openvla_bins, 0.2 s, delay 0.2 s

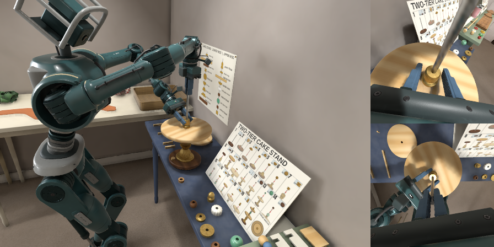R 16 -145 1069, -4 89 46, 53 40 -74, 9. L 8 -14 1133, 63 75 -23, -63 31 -71, 42. Base. Camera 735, 4 -89 -45

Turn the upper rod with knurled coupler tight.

128 128 128 124 202 167 0 128 128 128 129 109 119 98 128 128 128
